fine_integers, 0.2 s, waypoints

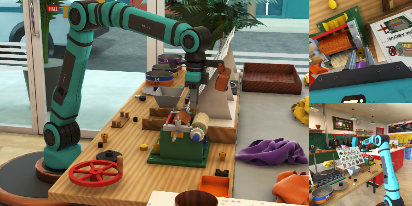R 692 -408 938, 0 0 -100, 16 99 0, 25. Base. Camera 762 -1933 1414, -13 95 -30, 99 14 1
69193,-40778,93818,-2544,-31301,8,2463,0,0,0

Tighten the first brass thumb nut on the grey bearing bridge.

69221,-40825,93782,-15757,-27130,-21,0,-23,-16,-8
